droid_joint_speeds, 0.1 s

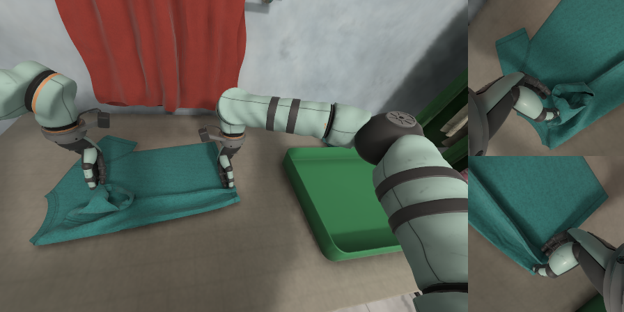R joints 105 58 -84 86 138 -105 83, 551 -168 753, -75 0 -66, 66 0 -75, 30, tips 13 18 104, 17 61 105, 4 60 105. L joints 122 49 -104 74 -91 90 -163, 608 133 780, -66 0 -75, -75 0 66, 31, tips 13 -18 104, 18 -62 105, 4 -62 105. Torso joints 76. Base. Head -21 24. Camera 282 -33 1160, 63 -32 -70, -32 -94 13

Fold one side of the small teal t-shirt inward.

[0.02, -0.10, 0.01, -0.26, 0.05, -0.09, -0.10, 0.66, 0.000, 0.000, 0.000, 0.000, 0.000, 0.000, 0.000, 0.000, 0.000, -0.02, -0.16, -0.02, -0.37, 0.05, 0.13, -0.24, 0.62, 0.000, 0.000, 0.000, 0.000, 0.000, 0.000, 0.000, 0.000, 0.000, 0.000, 0.000, 0.000, 0.00, 0.00, 0.00]
